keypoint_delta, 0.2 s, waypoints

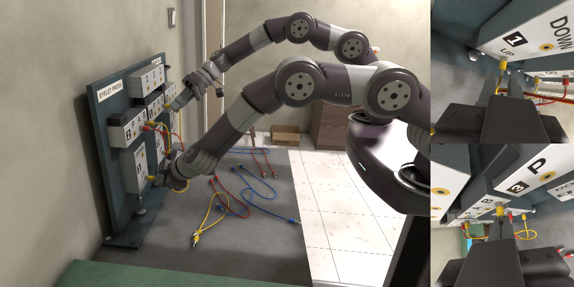R -134 300 938, -69 60 -41, 12 65 75, 6. L -159 452 734, -57 59 57, 11 -64 76, 26. Base. Camera 592, 0 42 91, 100 0 0

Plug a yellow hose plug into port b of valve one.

R501501499498501506496495499 L496504500501499501501499501 B501500500
